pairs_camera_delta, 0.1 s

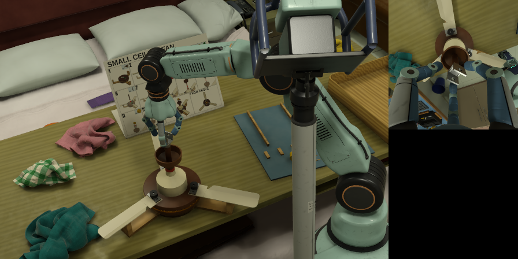R -90 18 1535, 6 75 65, 87 28 -41, 49, tips 0 -32 146, 29 16 147, -29 17 146. Base. Camera 1290, -6 -76 -65

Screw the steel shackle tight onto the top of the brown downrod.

position x=+4 y=+2 z=-2 rotation rx=+0.0 ry=+0.2 rz=+0.2 grip=-1 thumb thumb_x=+0 thumb_y=+0 thumb_z=+0 index index_x=+0 index_y=+0 index_z=+0 middle middle_x=+0 middle_y=+0 middle_z=+0 | base forward=+0 left=+0 turn_left=+0.0
